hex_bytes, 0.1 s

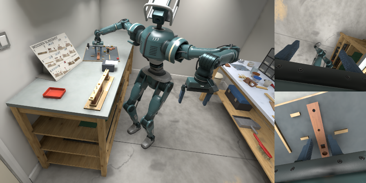R -363 636 1545, 0 100 -1, -98 -1 -18, 42. L 313 422 542, 1 100 0, -100 1 4, 110. Base. Camera 690, 6 58 81, 99 -10 0

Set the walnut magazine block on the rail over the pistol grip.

8018018428008008009E8800800800800800800000800800800
